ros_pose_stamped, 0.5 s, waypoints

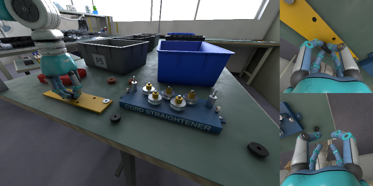R 346 -191 125, 0 1 -100, -91 -42 0, 36, tips 0 -25 123, 26 0 123, 0 25 123, -25 0 123. L 343 347 28, -1 -1 -100, 100 -1 -1, 5, tips 0 10 122, 19 0 122, 0 -8 122, -19 0 122. Base. Head 22 32. Camera 161 33 213, 78 31 -54, 37 -93 0
right_pose: {position: {x: 0.3462, y: -0.1909, z: 0.1254}, orientation: {x: -0.843, y: 0.537, z: 0.003, w: 0.004}}
right_gripper: {position: 0.0364}
right_thumb: {thumb_x: 0.0000, thumb_y: -0.0251, thumb_z: 0.1230}
right_index: {index_x: 0.0256, index_y: 0.0000, index_z: 0.1228}
right_middle: {middle_x: 0.0000, middle_y: 0.0247, middle_z: 0.1229}
right_ring: {ring_x: -0.0251, ring_y: 0.0000, ring_z: 0.1232}
left_pose: {position: {x: 0.3430, y: 0.3473, z: 0.0280}, orientation: {x: 0.709, y: 0.705, z: -0.008, w: 0.000}}
left_gripper: {position: 0.0046}
left_thumb: {thumb_x: 0.0000, thumb_y: 0.0095, thumb_z: 0.1223}
left_index: {index_x: 0.0189, index_y: 0.0000, index_z: 0.1218}
left_middle: {middle_x: 0.0000, middle_y: -0.0085, middle_z: 0.1223}
left_ring: {ring_x: -0.0192, ring_y: 0.0000, ring_z: 0.1217}
base: {forward: 0.0000, left: 0.0000, turn_left: 0.000}
head: {pan: 0.378, tilt: 0.566}

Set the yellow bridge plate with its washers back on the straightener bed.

right_pose: {position: {x: 0.3460, y: -0.1911, z: 0.1254}, orientation: {x: -0.843, y: 0.537, z: 0.003, w: 0.004}}
right_gripper: {position: 0.0365}
right_thumb: {thumb_x: 0.0000, thumb_y: -0.0251, thumb_z: 0.1223}
right_index: {index_x: 0.0257, index_y: 0.0000, index_z: 0.1227}
right_middle: {middle_x: 0.0000, middle_y: 0.0248, middle_z: 0.1229}
right_ring: {ring_x: -0.0245, ring_y: 0.0000, ring_z: 0.1230}
left_pose: {position: {x: 0.3481, y: 0.3267, z: 0.0756}, orientation: {x: 0.709, y: 0.705, z: -0.008, w: 0.001}}
left_gripper: {position: 0.0000}
left_thumb: {thumb_x: 0.0000, thumb_y: -0.0255, thumb_z: 0.0883}
left_index: {index_x: -0.0251, index_y: 0.0000, index_z: 0.0769}
left_middle: {middle_x: 0.0000, middle_y: 0.0325, middle_z: 0.0694}
left_ring: {ring_x: 0.0247, ring_y: 0.0000, ring_z: 0.0768}
base: {forward: -0.0001, left: 0.0000, turn_left: 0.000}
